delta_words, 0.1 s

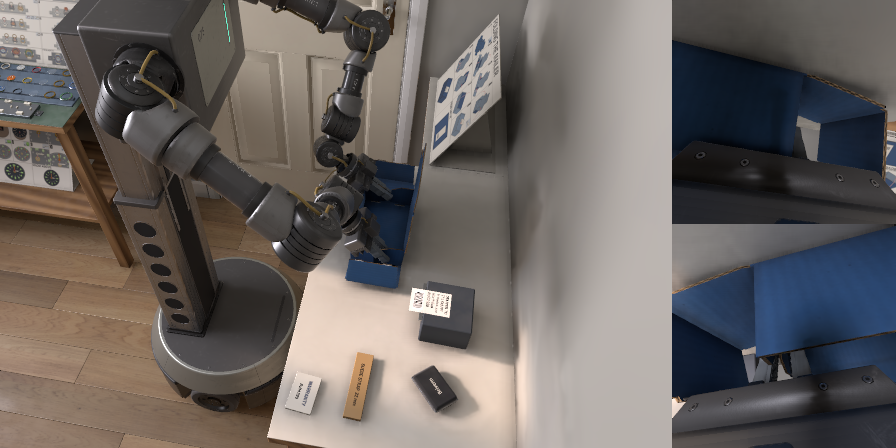R 122 1117 858, 64 76 -12, 19 0 98, 16. L 142 1119 1066, 78 60 -17, 21 0 98, 2. Base. Camera 1156, 0 76 65, 100 0 0

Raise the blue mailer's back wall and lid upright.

R down 5 tipleft 1 open 10 L right 2 down 2 tipaway 0 close 2 B500500500
